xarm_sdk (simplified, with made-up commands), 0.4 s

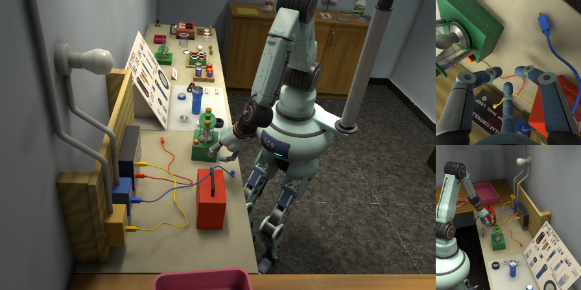R 383 -38 109, 7 -50 -87, 69 65 -32, 26, tips 0 -21 146, 18 11 147, -19 10 147. Base. Camera 1160 603 874, -62 -52 -59, -69 72 10
arm.set_servo_cartesian([382.9, -38.3, 108.8, -159.9, 22.9, 141.7])
arm.set_gripper_position(158)
arm.move_thumb(0.0, -20.9, 146.1)
arm.move_index(18.4, 10.7, 147.0)
arm.move_middle(-18.8, 10.3, 147.0)
base.move(0.0, 0.0, 0.0)

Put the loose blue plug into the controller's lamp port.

arm.set_servo_cartesian([345.0, -6.0, 98.6, -164.7, 18.0, 124.2])
arm.set_gripper_position(156)
arm.move_thumb(0.0, -21.0, 146.1)
arm.move_index(18.5, 10.0, 146.2)
arm.move_middle(-18.9, 9.6, 146.3)
